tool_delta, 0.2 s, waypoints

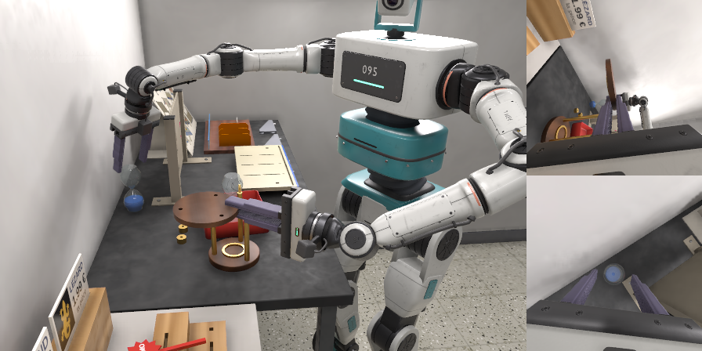R -377 488 1148, -28 94 20, 58 0 82, 79. L -59 420 764, -87 0 49, 0 -100 0, 10. Base. Camera 645, 0 42 91, 100 0 0

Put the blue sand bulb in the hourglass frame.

R499500526500500500495 L500500500500500500491 B500500500
